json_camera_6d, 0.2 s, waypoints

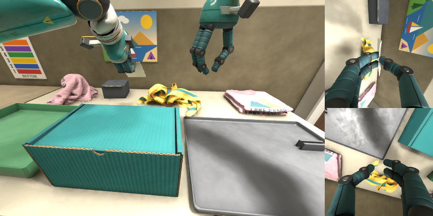R 126 -111 331, 0 84 55, -94 19 -28, 20, tips 0 -19 145, 12 18 147, -12 18 147. L -110 -147 413, 2 11 99, 1 -99 11, 0, tips 0 8 145, 12 -5 146, -12 -5 146. Base. Head 6 29. Camera 279, 0 -88 -48
{"right": {"position": [0.126, -0.111, 0.331], "rotation": [0.340, 0.513, -0.788, -0.940, 0.187, -0.284], "gripper": 0.020, "thumb": [0.000, -0.019, 0.145], "index": [0.012, 0.018, 0.147], "middle": [-0.012, 0.018, 0.147]}, "left": {"position": [-0.110, -0.147, 0.413], "rotation": [-1.000, -0.011, 0.025, 0.014, -0.994, 0.106], "gripper": 0.000, "thumb": [0.000, 0.008, 0.145], "index": [0.012, -0.005, 0.146], "middle": [-0.012, -0.005, 0.146]}, "base": [0.000, 0.000, 0.000], "head": [0.098, 0.498]}

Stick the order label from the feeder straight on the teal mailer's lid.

{"right": {"position": [0.126, -0.111, 0.331], "rotation": [0.340, 0.514, -0.788, -0.940, 0.187, -0.284], "gripper": 0.020, "thumb": [0.000, -0.019, 0.146], "index": [0.012, 0.018, 0.147], "middle": [-0.012, 0.018, 0.147]}, "left": {"position": [-0.073, -0.131, 0.378], "rotation": [-0.999, -0.020, 0.041, 0.024, -0.994, 0.105], "gripper": 0.000, "thumb": [0.000, -0.003, 0.140], "index": [0.012, 0.002, 0.142], "middle": [-0.012, 0.003, 0.142]}, "base": [0.000, 0.000, 0.000], "head": [0.097, 0.497]}
